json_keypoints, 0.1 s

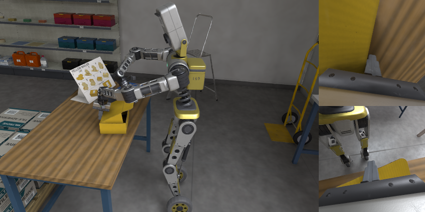R 317 36 985, -57 36 -74, 21 93 29, 0. L 568 46 854, 21 0 -98, 98 1 21, 0. Base. Camera 202 1471 1723, -3 -88 -48, -100 2 3
{"right": {"points": [386.0, -7.4, 1073.2, 315.4, 26.6, 981.7, 319.6, 45.3, 987.5]}, "left": {"points": [542.1, 46.3, 971.3, 577.5, 46.1, 856.2, 558.0, 46.0, 851.9]}, "base": [0.0, 0.0, 0.000]}

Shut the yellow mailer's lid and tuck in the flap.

{"right": {"points": [386.8, -1.7, 1059.1, 328.6, 23.6, 956.7, 331.5, 42.7, 961.8]}, "left": {"points": [541.0, 45.6, 970.2, 576.0, 45.4, 855.0, 556.4, 45.3, 850.8]}, "base": [-0.1, 0.0, 0.000]}
